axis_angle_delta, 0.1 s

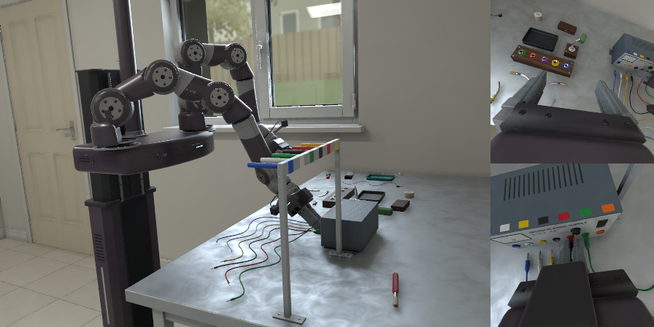R 546 102 836, 72 1 -69, 1 -100 0, 7. L 355 397 960, 79 8 -61, 13 -99 3, 94. Base. Camera 957 -1003 1243, -50 85 -18, 86 50 -6

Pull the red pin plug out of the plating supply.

right position: -1.6 -0.2 -0.1; rotation: -0.31 0.12 -0.94 0.3; gripper: 0.0
left position: 0.0 0.0 0.0; rotation: 0.38 -0.92 -0.07 0.1
base: 0.0 0.0 0.0
